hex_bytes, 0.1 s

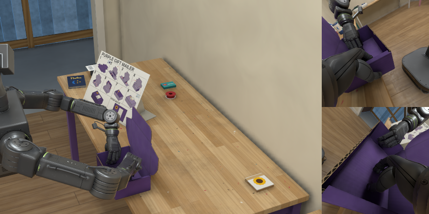R -148 1324 1634, 5 100 2, -29 0 96, 40, tips 13 13 104, 18 65 105, 4 65 105, -10 66 102, -23 68 92. L -245 1308 1775, -27 95 -13, -42 0 91, 12, tips 13 -26 104, 18 -50 105, 3 -51 105, -11 -52 102, -24 -50 92. Base. Camera 2118, 0 50 87, 100 0 0

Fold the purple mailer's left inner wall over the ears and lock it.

8018067FF8008008006C2800800800800800800800800800800800800800800800800806801800800800FFF80F7E27E27FE81D7EB7FF8177F5800800800800800800800800800
